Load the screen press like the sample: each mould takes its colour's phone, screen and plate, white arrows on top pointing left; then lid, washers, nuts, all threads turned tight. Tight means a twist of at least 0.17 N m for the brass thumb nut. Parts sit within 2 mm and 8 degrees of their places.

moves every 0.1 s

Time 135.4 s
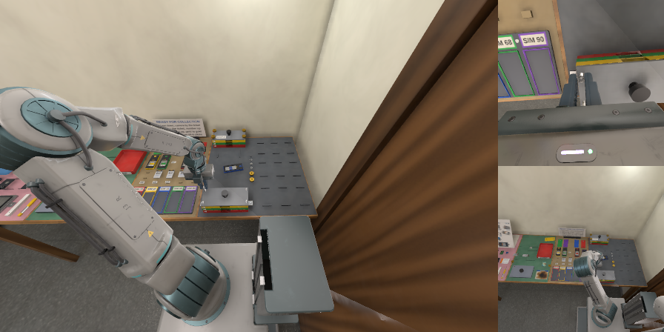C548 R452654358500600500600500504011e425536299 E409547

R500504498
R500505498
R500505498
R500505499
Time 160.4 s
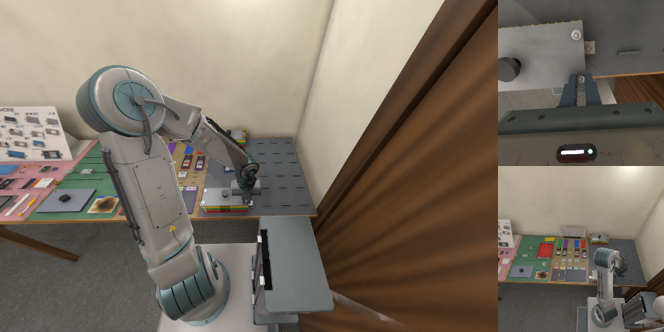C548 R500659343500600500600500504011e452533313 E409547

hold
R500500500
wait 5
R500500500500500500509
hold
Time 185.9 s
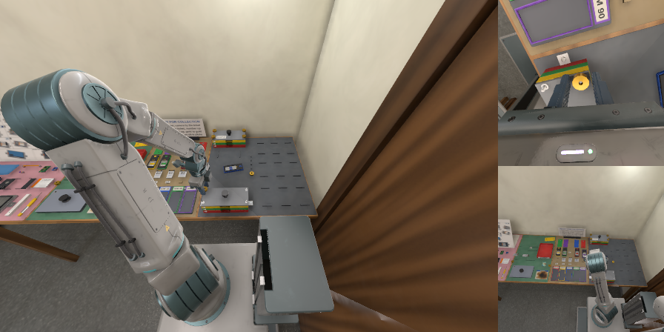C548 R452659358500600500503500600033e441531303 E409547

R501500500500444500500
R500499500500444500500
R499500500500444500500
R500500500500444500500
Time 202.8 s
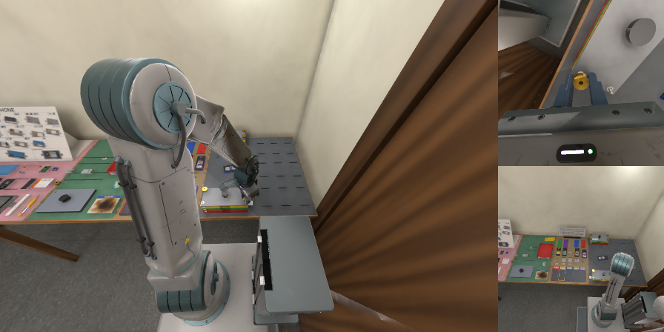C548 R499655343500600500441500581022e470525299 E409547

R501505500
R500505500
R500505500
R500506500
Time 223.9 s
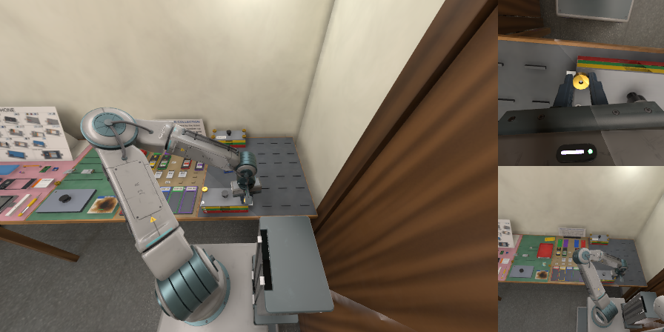C548 R499658343500600501401500489023e422560330 E409547

R500502499499533500500
R500502499499508500510
R499502499500479500500e504494497
R500501500500456500500
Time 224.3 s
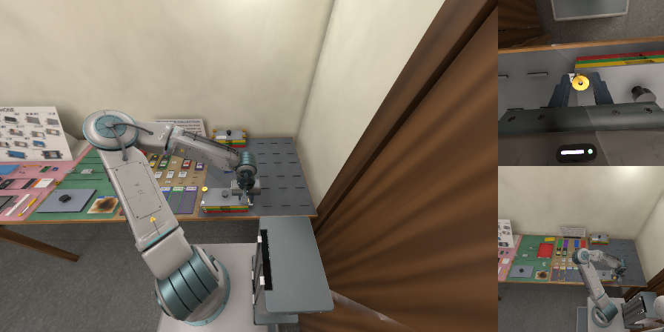C548 R499659343500600500401500486033e421562331 E409547

R500500500500445500500
R500500500500443500500e515477488
R500500500500444500500
R500499499501444500500
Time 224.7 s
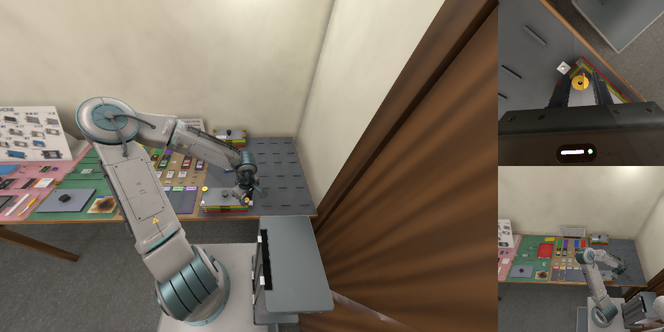C548 R499659343500600500444500417033e428552326 E409547

R501499500501444500500e520476487
R500499500500444500500
R500500500500444500500
R500500500500444500500
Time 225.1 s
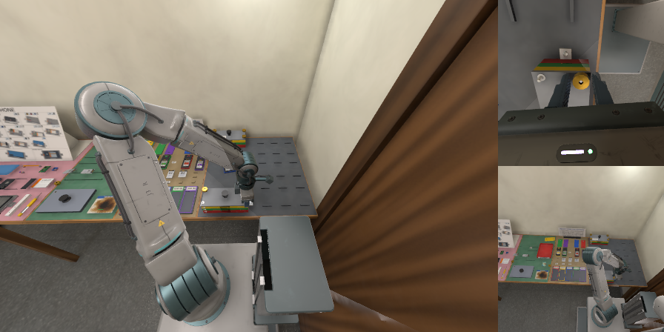C548 R499659343500600500523500403033e438542320 E409547

R500499500500444500500
R500499500500444500500e522484486
R500500500501444500500
R500500500501444500500
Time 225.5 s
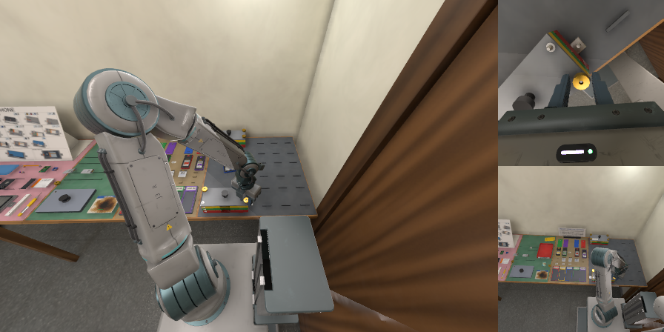C548 R499659343500600500588501452033e448535314 E409547

R500499500500444499500
R500500500500444499500
R500500500500444500500
R500500500500444500500e517494492
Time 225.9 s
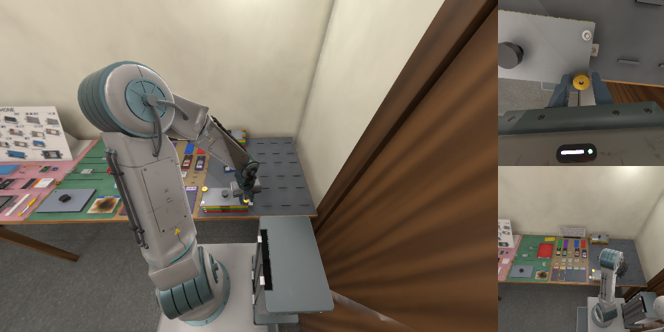C548 R499659343500600500594500534033e458530309 E409547

R500499500500444500500
R499500500500444500500
R500500500500444500500
R500500500500444500500
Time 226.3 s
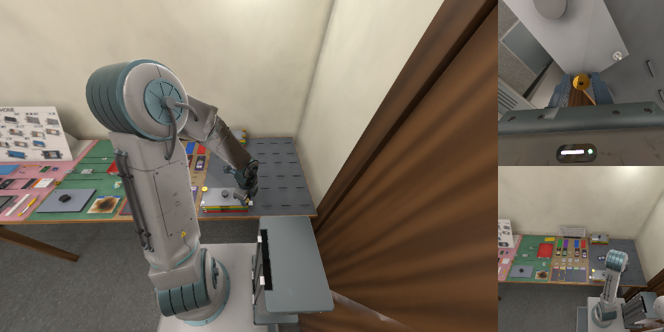C548 R499659343500600500538501592033e465528306 E409547

R500499500501444500500
R501499500501448500500
R500500500500467500500
hold
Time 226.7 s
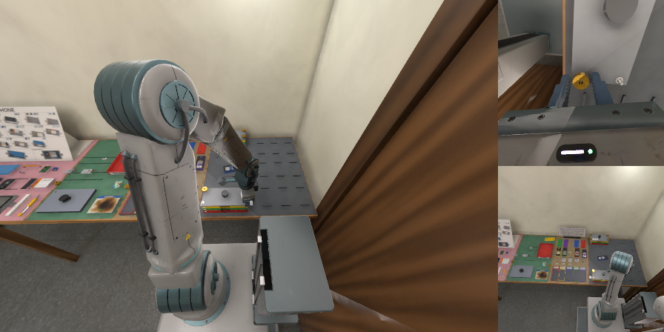C548 R499659343500600500479500598033e470527303 E409547

hold
hold
R500500499500523500483
R500500499500546500500e487502506
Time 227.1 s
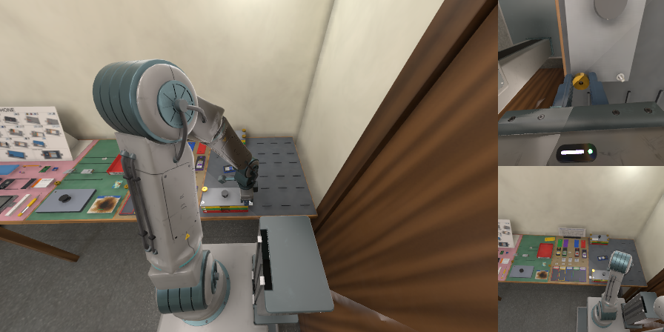C548 R499659343500600500501500600023e469527304 E409547

R500500500500556500500
R500500500500557500500
R500500500500556500492
R500500499500556500500
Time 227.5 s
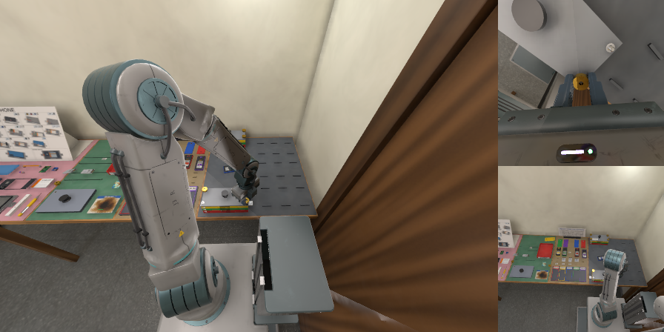C548 R499659343500600500575500566022e463529306 E409547

R500500499500556500504
R500500499499556501500e480507510
R500500499499556501500
R500500499499556500500
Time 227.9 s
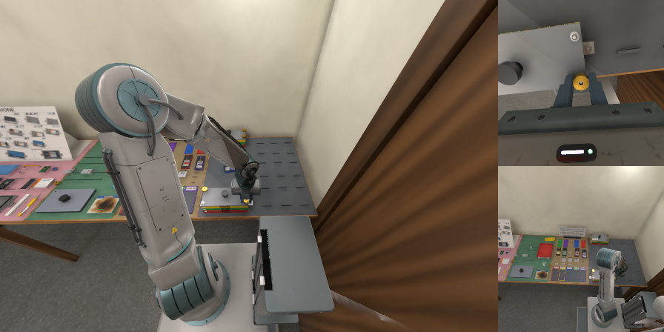C548 R499659343500600500599500489022e455531310 E409547

R499500499500556500500
R499501499500556500500e475513514
R499501499499556501500
R499501499499556501500
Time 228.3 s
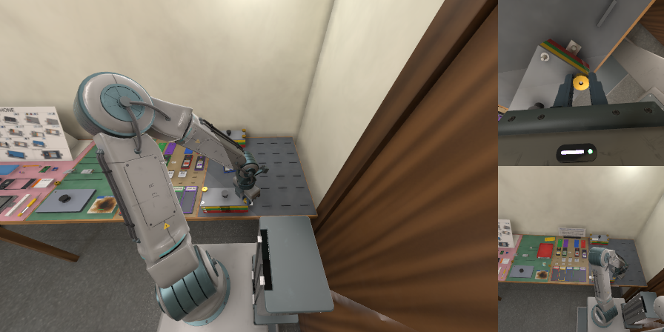C548 R500659343500600500558500419022e445537316 E409547

R499501499499556500500
R499501499499556500500e473521515
R499501499500556500500
R499501499500556500500
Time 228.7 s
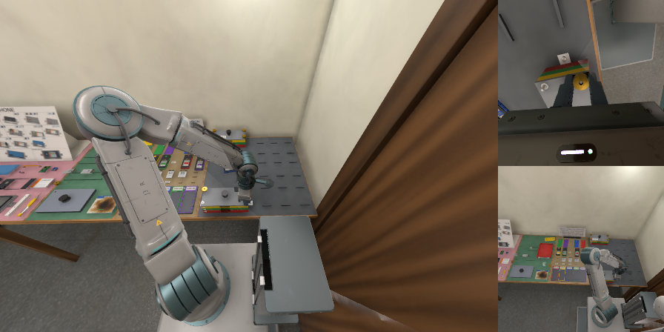C548 R500658343500600500479500402022e434544321 E409547

R499501499500556500500e477525516
R499501500499557500500
R499501500499557500500
R499501500500556501500
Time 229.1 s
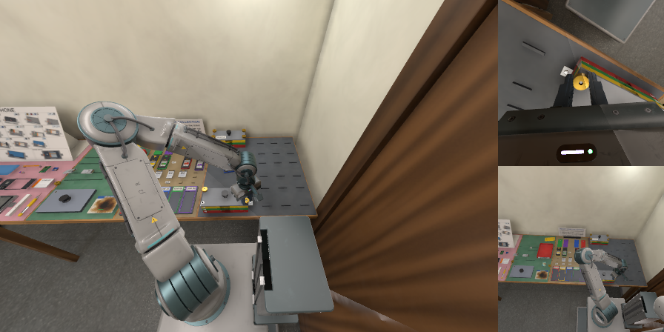C548 R499659343500600500413500451022e425555328 E409547

R499501500500556500500e485525511
R499501500500552500500
R499501500500533500500
R500501500500513500500
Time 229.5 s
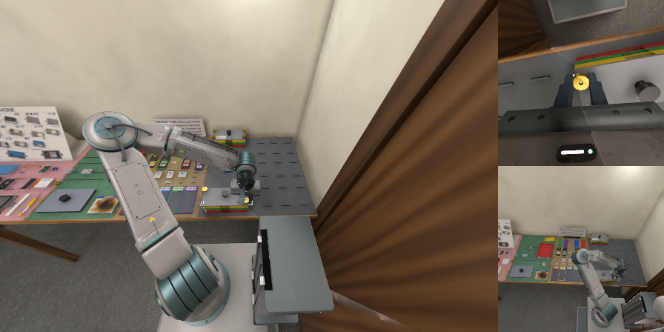C548 R499658343500600500400500507022e420563331 E409547

hold
R500500500500499500500
hold
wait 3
R500500500500502500500
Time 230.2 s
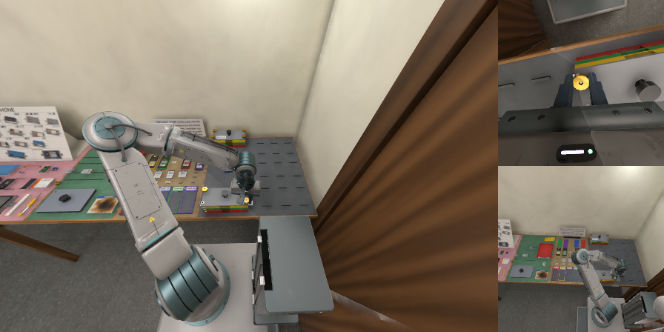C548 R499658343500600500400500509022e420563331 E409547

R500500500500504500500
hold
hold
hold
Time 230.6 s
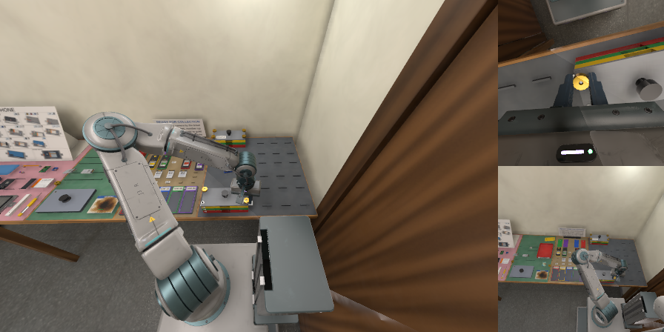C548 R499658343500600500401500511022e420563331 E409547

R500500500500508500490
R500500500500513500500
R500500500500510500500
hold
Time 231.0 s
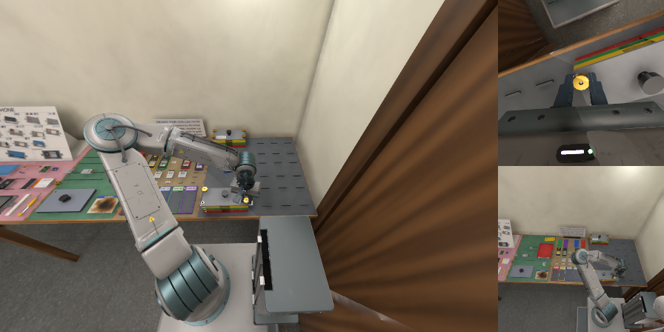C548 R499658343500600500403500523022e419564332 E409547

hold
R500500500500501500510
hold
hold
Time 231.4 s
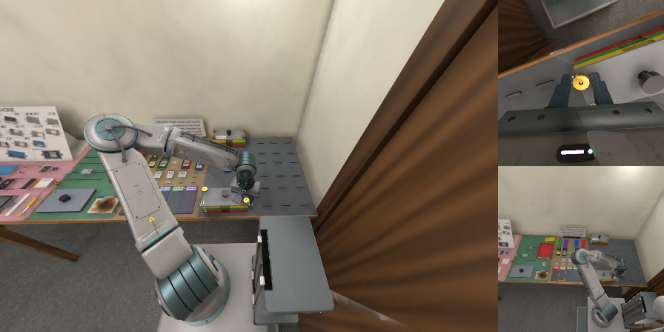C548 R499658343500600500403500523032e419564332 E409547

hold
R500498500
R499488500500499500500
R495478501500495500500
R478473504500480500500e480485470
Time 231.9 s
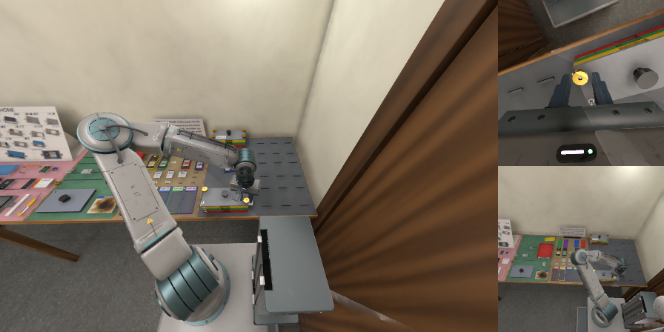C548 R499655343500600500403500522032e418562328 E409547

R460474508500463500500e471482455
R448481510500453500500e471481448
R445489511500450500500e477482449
R445495511500449500500e484483452
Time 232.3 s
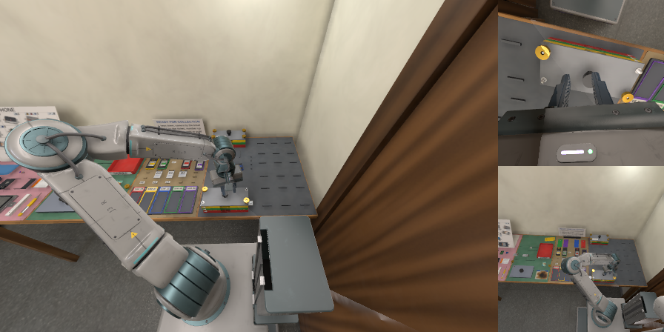C548 R479645347500600501409501459032e407554308 E409547

R445498511500449501500e491485457
R445500511500449501500
R445500511500449500500
R444500511500449500500
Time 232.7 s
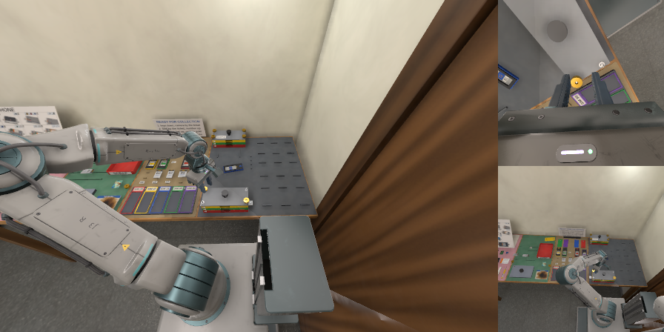C548 R458645351500600500455500411032e404548291 E409547

R444500511500449501500
R445500511500449501500e505490485
R445499511500449501500e503493490
R444500511500449501500e504495494
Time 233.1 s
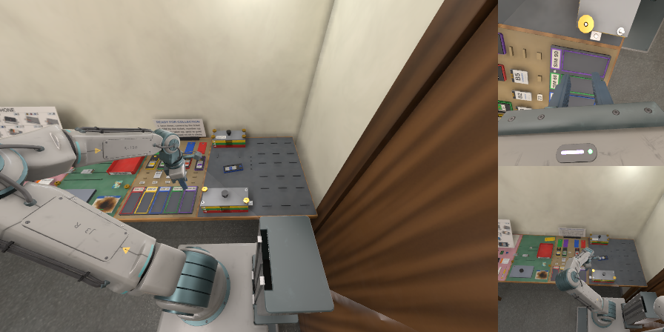C548 R431645356500600500539500408032e406544283 E409547

R445500511500449501500e504497498
R445500511501449501500
R444499511501449501500
R445499511500449500500
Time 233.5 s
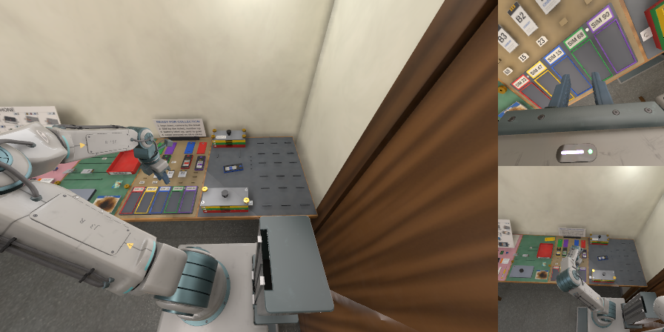C548 R407645361500600500592500460032e407544284 E409547

R445500511500449500500
R445500511500449501500e492510512
R445500511501449501500
R445500511501449501500
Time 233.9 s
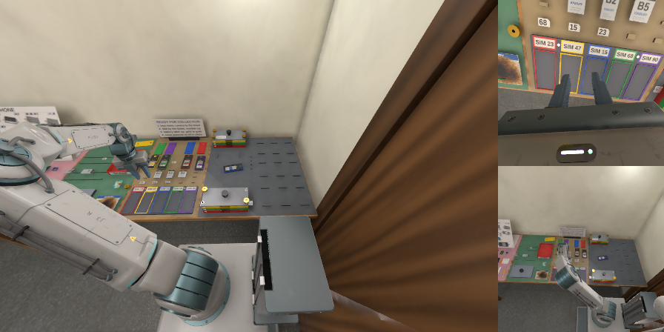C548 R383645366500600500594500535032e404548289 E409547

R445501511500449501500
R446506512500449500500
R446512511501449500500
R450523510501453501500e484532522
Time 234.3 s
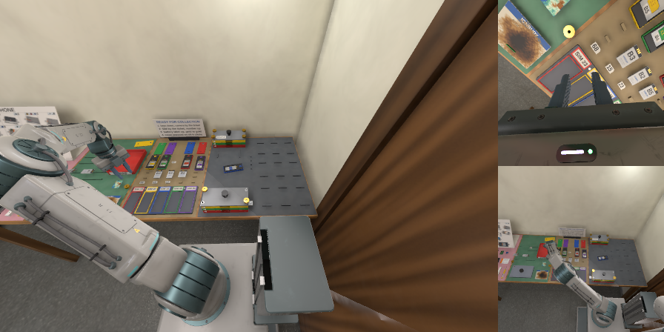C548 R362647370501600500551500586032e399557299 E409547

R457532509500459501500e483537522
R470537506500472501500
R483536504500485501500
R493527501501493501500
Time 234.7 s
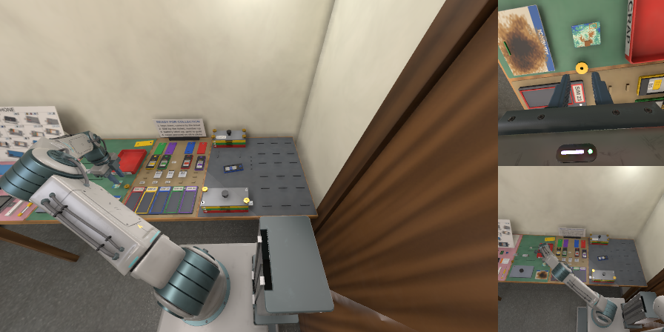C548 R345662373500600499500501600032e393571307 E409547

R498518500
R500509500
hold
hold
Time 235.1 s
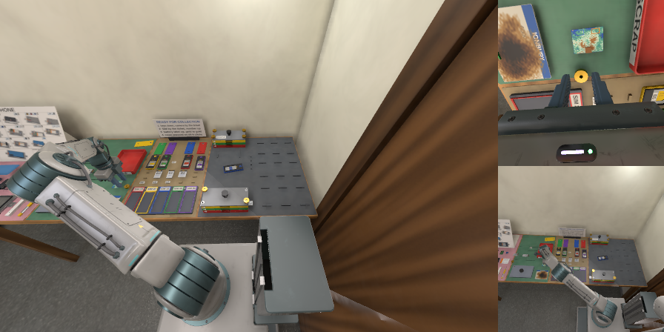C548 R345667373500600500497500600032e392573308 E409547

hold
R504506499
R506512499499499500500
R505515500
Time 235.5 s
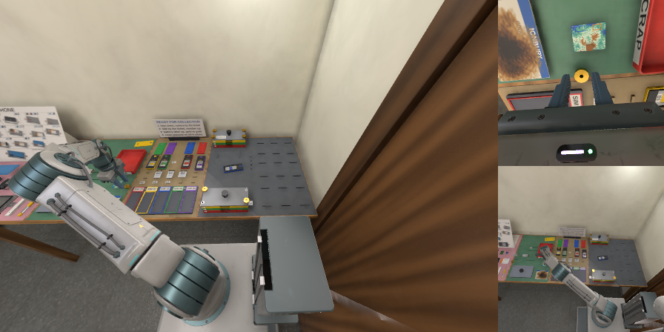C548 R346670373500600500497500600032e392574308 E409547

R503514500
R501513499
R500511500
R500507501
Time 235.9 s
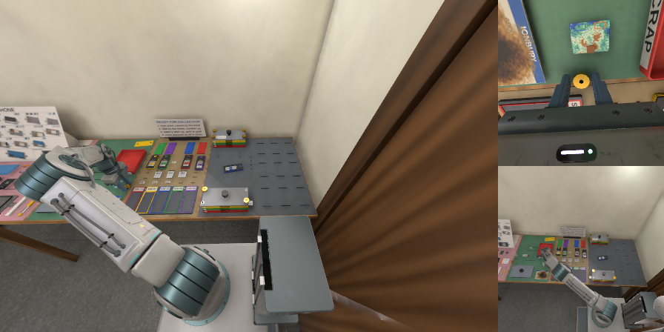C548 R347676373500600499497501600032e392576309 E409547

hold
hold
R500499500500500500484
R500500500
hold
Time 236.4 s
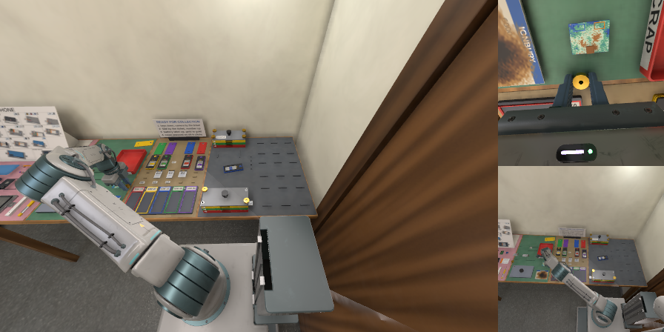C548 R347676373500600499497501600024e392576309 E409547

hold
R500498500
R501488499
R503475499500499500500
R512460496500496500500
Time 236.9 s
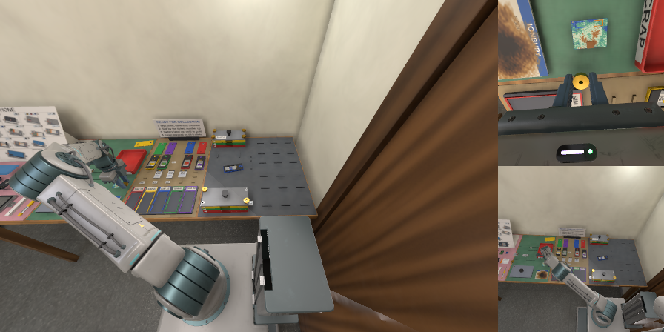C548 R347671373500600499496501600024e393573308 E409547

R522452493500492500500e516461484
R536455488500488499500e523455481
R547466483500485499500e530453482
R556478482500482500500e535455484
